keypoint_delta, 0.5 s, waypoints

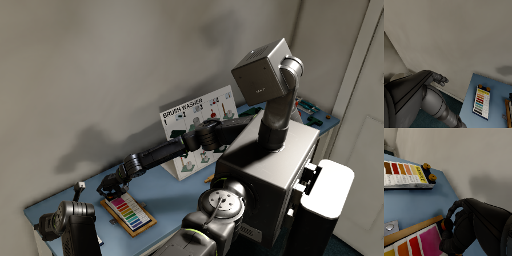R -225 1116 1079, 0 100 0, -97 0 26, 14, tips 11 21 91, 19 58 92, 5 37 59, -8 35 52, -18 34 47. L -272 826 692, 14 81 57, 98 -18 2, 81, tips 12 11 103, 20 -89 104, 5 -90 106, -8 -34 55, -18 -33 50. Base. Camera 1157, 5 58 81, 100 -8 0

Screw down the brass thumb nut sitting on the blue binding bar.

R500500500487500504514500497t498512498i502486497m500500499r500500500l500500499 L500500500t500499500i500500500m500500500r500500500l500500500 B500500500
